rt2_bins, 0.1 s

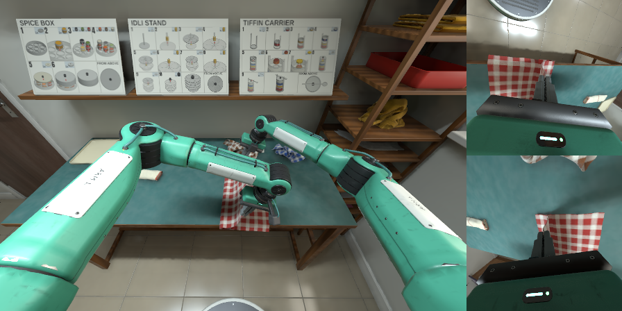R 740 -50 914, 2 41 -91, -2 -91 -41, 2. L 447 -42 909, 1 41 -91, 1 91 41, 2. Base. Head 0 42. Camera 141 -1 1465, 74 0 -67, 0 -100 0

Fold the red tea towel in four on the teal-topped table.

0 128 120 122 132 128 128 255 127 120 121 131 128 128 255 128 128 128 128 128
